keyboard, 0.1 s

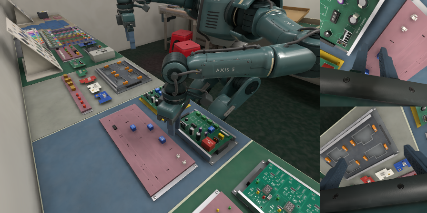R -145 249 781, 0 100 0, 29 0 -96, 110. L 29 391 366, 0 100 0, -53 0 -85, 23. Base. Camera 454, -2 63 77, 100 4 0

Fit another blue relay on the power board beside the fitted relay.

L> a10 f5 s2 e5
